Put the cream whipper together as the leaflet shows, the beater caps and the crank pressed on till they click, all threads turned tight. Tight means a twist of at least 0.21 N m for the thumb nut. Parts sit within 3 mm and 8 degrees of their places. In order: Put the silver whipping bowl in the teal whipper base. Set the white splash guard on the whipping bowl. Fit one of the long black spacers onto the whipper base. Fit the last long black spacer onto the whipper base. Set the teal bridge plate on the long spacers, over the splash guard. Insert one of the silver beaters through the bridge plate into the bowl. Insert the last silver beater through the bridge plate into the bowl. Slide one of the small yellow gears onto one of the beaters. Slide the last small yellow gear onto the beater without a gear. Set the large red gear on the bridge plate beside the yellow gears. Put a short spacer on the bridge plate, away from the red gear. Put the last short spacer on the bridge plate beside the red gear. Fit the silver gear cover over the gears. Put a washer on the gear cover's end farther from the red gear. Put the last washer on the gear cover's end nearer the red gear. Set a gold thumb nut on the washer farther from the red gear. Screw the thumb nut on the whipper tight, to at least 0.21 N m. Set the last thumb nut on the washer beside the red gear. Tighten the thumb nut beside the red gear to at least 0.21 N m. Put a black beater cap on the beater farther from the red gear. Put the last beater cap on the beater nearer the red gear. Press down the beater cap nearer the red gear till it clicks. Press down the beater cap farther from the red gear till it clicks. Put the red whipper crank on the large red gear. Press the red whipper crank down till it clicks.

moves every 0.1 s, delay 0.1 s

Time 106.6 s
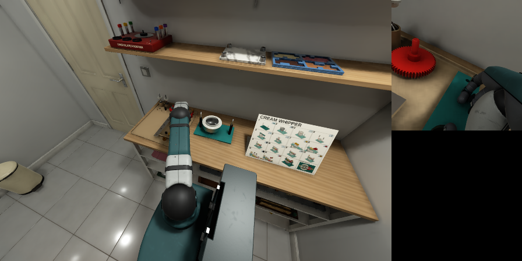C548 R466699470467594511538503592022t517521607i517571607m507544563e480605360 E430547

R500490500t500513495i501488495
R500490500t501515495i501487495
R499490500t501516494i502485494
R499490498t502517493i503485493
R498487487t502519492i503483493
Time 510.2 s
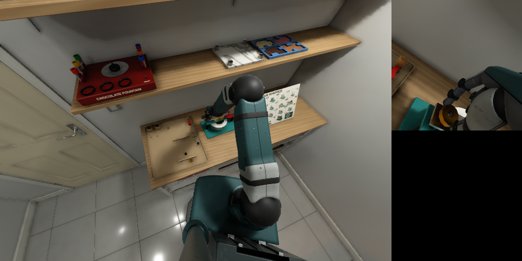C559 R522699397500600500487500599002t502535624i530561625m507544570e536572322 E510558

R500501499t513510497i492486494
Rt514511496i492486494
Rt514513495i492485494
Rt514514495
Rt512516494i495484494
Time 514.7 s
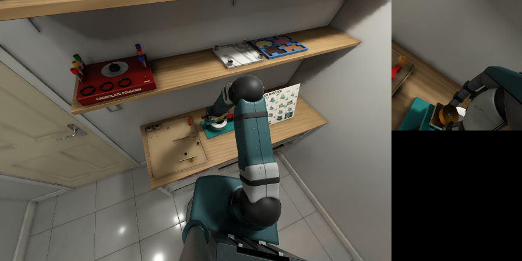C559 R522699396500600500487500599011t512529625i519565625m507544570e536572322 E510558

Rt502499499i497500500
Rt501496500i498504500
Rt500496500i499504500
Rt496497500i503503500
Rt489500500i510500500
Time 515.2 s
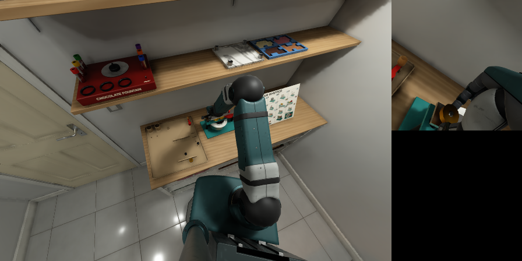C559 R522699396500600500487500599016t517526624i515569625m507544570e536572322 E510558

Rt484505500i515495500
Rt485508500i515492500
Rt493509499i507491499
Rt504513499i498488497
Rt511516498i491484495
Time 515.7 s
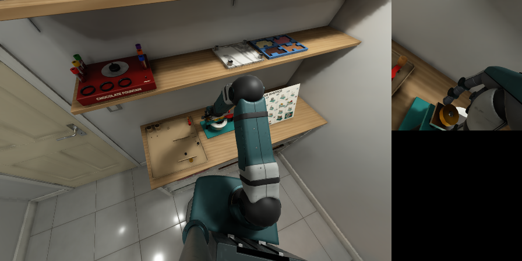C559 R522699396500600500487500599008t499531625i532563625m507544570e536572322 E510558

Rt514510499
Ri492487496
Rt513509498i493487495
Rt513510497i493486494
Rt513512496i493486494
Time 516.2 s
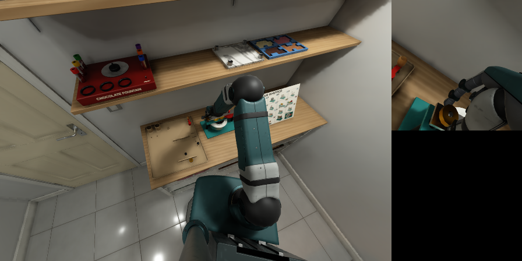C559 R522699397500600500487500599005t504534625i528562626m507544570e536572322 E510558

Rt513513495i492485494
Rt513515495
Rt512516494i494484494
Rt510518494
Rt505500499i497500499
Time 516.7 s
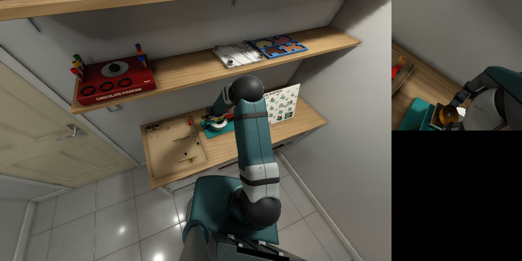C559 R522699396500600500487500599011t512528625i518565625m507544570e536572322 E510558

Rt502498500i499502500
Rt501496500i499504500
Rt498497500i501503500
Rt492499500i507501500
Rt486503500i514497500
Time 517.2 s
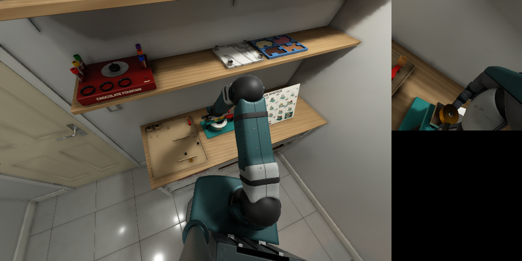C559 R522699396500600500487500599017t516525625i515569625m507544570e536572322 E510558

Rt484507500i516493500
Rt489509499i510492499
Rt499512499i501490498
Rt509515498i494486496
Rt513516498i491483495
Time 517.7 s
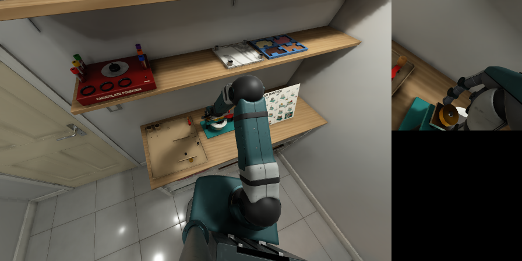C559 R522699396500600500487500599005t499533624i532562625m507544570e536572322 E510558

Rt513509499i492486496
Rt513508499
Rt514509498i493486495
R500501499t514510497i492486494
Rt514512496i492485494
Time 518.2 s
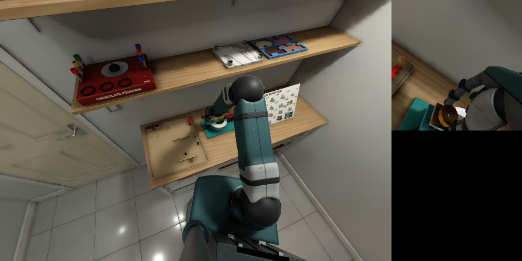C559 R522699397500600500487500599004t504534625i528562626m507544570e536572322 E510558

Rt514513495i493485494
Rt513515495i494484494
Rt512516494
Rt511517494
Rt504498500i499502500
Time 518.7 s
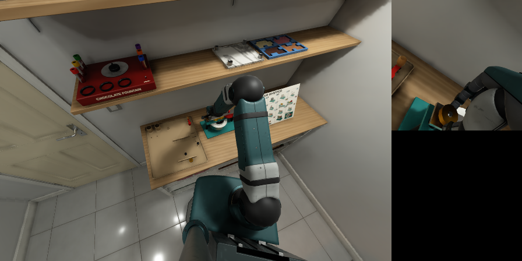C559 R522699397500600500487500599010t513529625i516565625m507544570e536572322 E510558

Rt503495500i500505500
Rt501495500
Rt496497500i505502500
Rt488501500i511498500
Rt483506500i515494500
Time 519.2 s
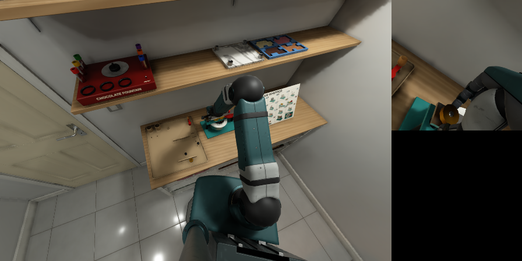C559 R522699396500600500487500599018t516524624i516570625m507544570e536572322 E510558

Rt486508499i513493499
Rt495510499i505491499
Rt506513499i496487497
Rt512516498i491483495
Rt514510499i492486495
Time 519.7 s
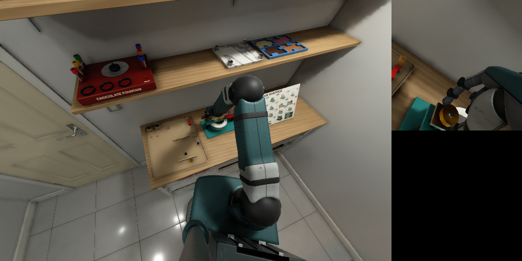C559 R522699397500600500487500599003t501535624i532561625m507544570e536572322 E510558

hold
Rt513509498i492487495
Rt513511497
Rt513512496i491486494
Rt513514495
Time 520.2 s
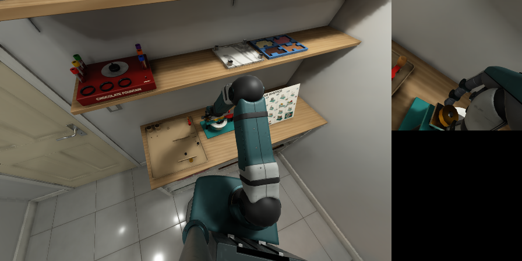C559 R522699397500600500487500599006t506533625i527563626m507544570e536572322 E510558

Rt512515495i493484494
Rt511516494
Rt509517494
Rt503500499i497500500
Rt501497500i498503500
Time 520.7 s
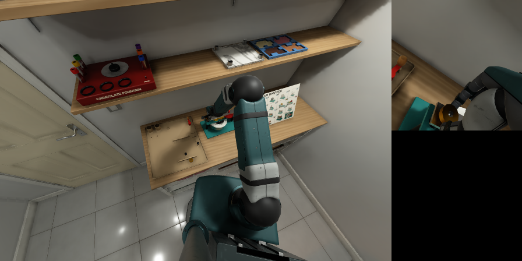C559 R522699396500600500487500599011t516529625i516566625m507544570e536572322 E510558

Rt501496500i499504500
Rt498497499i502503499
Rt491499500i509500500
Rt484504500i514496500
Rt484507500i515493500
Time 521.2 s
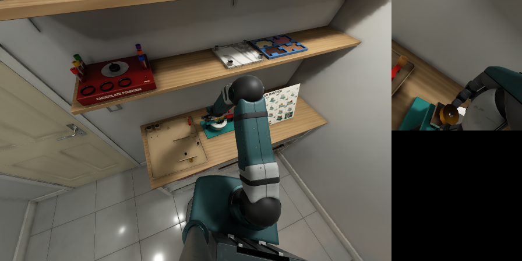C559 R522699396500600500487500599017t514525624i518570625m507544570e536572322 E510558

Rt491509499i508492499
Rt502512499i499489498
Rt510515498i493485496
Rt512515498i491483495
Rt513509499i493487496
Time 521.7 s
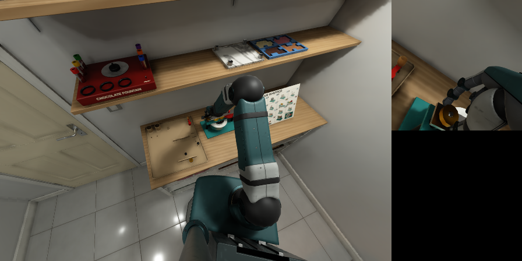C559 R522699397500600500487500599002t502536624i531561625m507544570e536572322 E510558

Ri492487495
Rt513510497
Rt514511496i492486494
Rt514513495i493486493
Rt514514495i493485494
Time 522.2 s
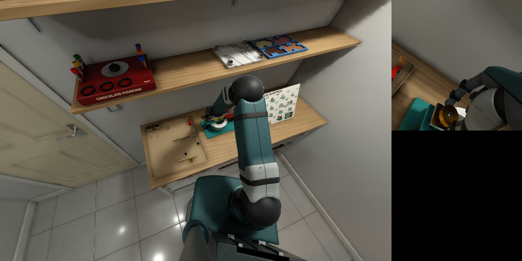C559 R522699397500600500487500599006t505532624i526563626m507544570e536572322 E510558

Ri495484494
Rt511517494i497483494
Ri499483495
Rt503498500i497502500
Rt502496500i498505500
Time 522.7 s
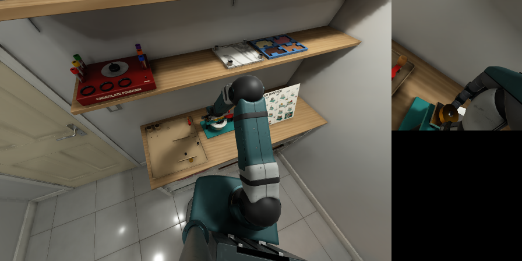C559 R522699396500600500487500599012t516528625i516565625m507544570e536572322 E510558

Rt500496500i500504500
Rt494498500i506502500
Rt486502500i512498500
Rt483507500i516494500
Rt487509499i511492499
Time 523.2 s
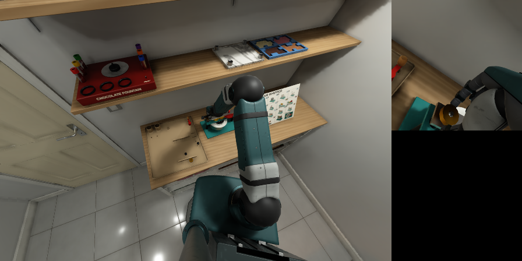C559 R522699396500600500487500599017t511525625i521569625m507544570e536572322 E510558

Rt497511499i503490498
Rt507514499i495486497
Rt513515498i492483495
Rt514509499i492486496
hold
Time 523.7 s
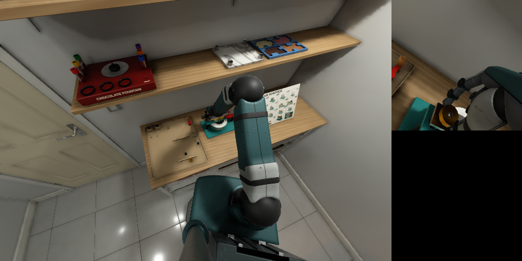C559 R522699397500600500487500599002t501536624i531561625m507544570e536572322 E510558

Rt514509498i492487495
Rt514511497i492486494
Rt514512496i492486494
Rt514513495i493485494
Rt513515494i495484494
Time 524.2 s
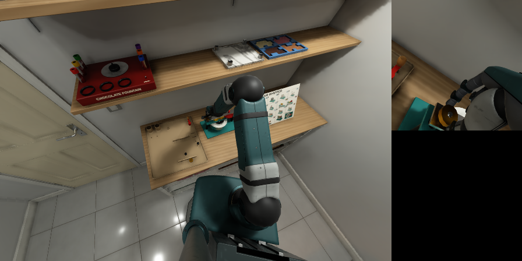C559 R522699397500600500487500599008t507532625i524564626m507544570e536572322 E510558

Ri497483494
Rt510517494
Rt504499500i498501500
Rt503496500i499504500
Rt502495500i499505500
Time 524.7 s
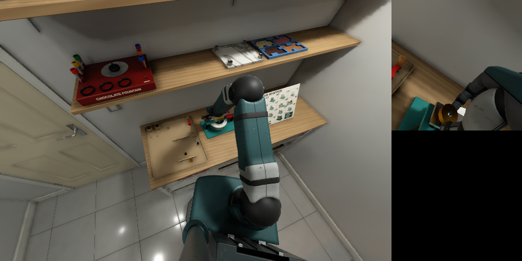C559 R522699396500600500487500599012t515528624i515565625m507544570e536572322 E510558

Rt497497500i503503500
Rt490500500i510500500
Rt484505500i515495500
Rt485508500i514492500
Rt493510500i507491499
